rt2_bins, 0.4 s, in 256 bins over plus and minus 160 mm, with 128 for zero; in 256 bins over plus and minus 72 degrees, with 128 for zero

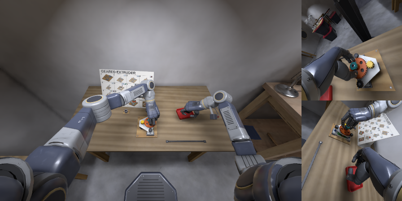R 486 -249 125, 0 1 -100, 34 94 1, 11, tips 17 29 107, 18 65 108, 6 44 74, -10 40 66, -21 39 59. L 467 1 103, 0 0 -100, 96 28 0, 35, tips 15 -22 124, 24 -72 126, 6 -72 126, -10 -41 66, -21 -39 60. Base. Head 0 50. Camera 112 -2 733, 64 0 -77, 0 -100 0

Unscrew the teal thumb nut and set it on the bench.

0 128 128 128 128 128 128 226 128 128 128 128 128 128 128 128 128 128 128 128 128 128 128 128 128 128 128 128 124 161 128 128 128 128 128 128 128 128 128 128 128 128 128 128 128 128 128 128 128 128
